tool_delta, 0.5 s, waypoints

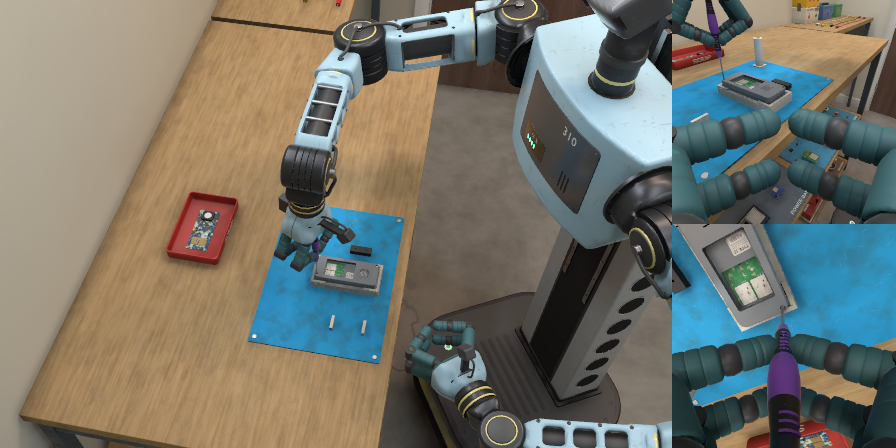R -49 1061 766, -2 100 0, -57 -1 -82, 3, tips 18 -10 107, 19 9 107, -19 5 109, -19 -4 109. L 148 1059 616, -42 12 90, 91 0 42, 3, tips 19 10 109, 19 -10 109, -19 -10 109, -19 10 109. Base. Camera 1135, 0 79 62, 100 0 0

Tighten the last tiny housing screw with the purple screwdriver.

R512482502504498639497t499510493i509485487m500482484r500518483 L500499500500500500499t500500499i500500500m500500500r500499500 B500500500
